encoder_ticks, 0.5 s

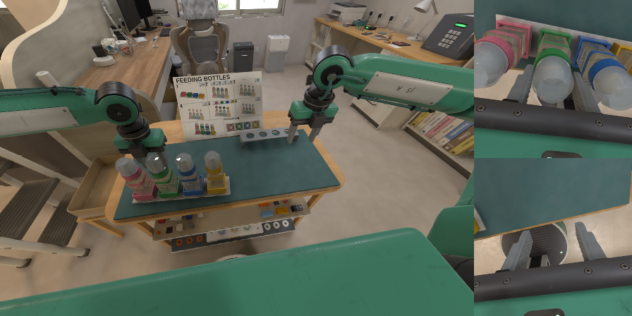R joints 108 61 -95 123 -78 94 -114, 466 -271 940, 1 0 -100, -6 -100 0, 61. L joints 111 48 -107 122 100 -82 69, 474 193 893, 1 1 -100, -5 -100 -1, 51. Torso joints 496. Base. Camera 129 -13 1283, 64 -10 -76, -15 -99 0
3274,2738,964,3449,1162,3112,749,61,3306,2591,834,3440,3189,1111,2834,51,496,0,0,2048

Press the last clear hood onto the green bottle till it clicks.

3274,2735,964,3445,1163,3113,747,61,3288,2595,826,3439,3173,1128,2830,40,495,0,0,2048
